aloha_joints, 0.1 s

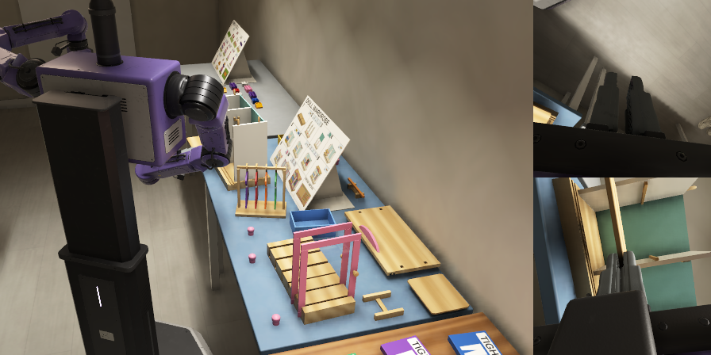R joints 36 -1 82 65 -92 133 156, 494 -13 94, 90 -43 1, -1 1 100, 5. L joints 134 78 54 113 -41 -114 40, 440 370 348, 0 -1 -100, 50 86 -1, 14. Torso joints 829. Base. Camera -1115 -758 962, 84 24 -49, 28 -96 1
[2.339, 1.362, 0.943, 1.967, -0.724, -1.993, 0.696, 0.14, 0.635, -0.013, 1.438, 1.128, -1.613, 2.314, 2.721, 0.06, 0.829, 0.000, 0.000, 0.000]

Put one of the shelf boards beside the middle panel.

[2.339, 1.363, 0.942, 1.967, -0.724, -1.994, 0.695, 0.14, 0.660, 0.046, 1.439, 1.165, -1.571, 2.274, 2.760, 0.04, 0.829, 0.000, 0.000, -0.001]
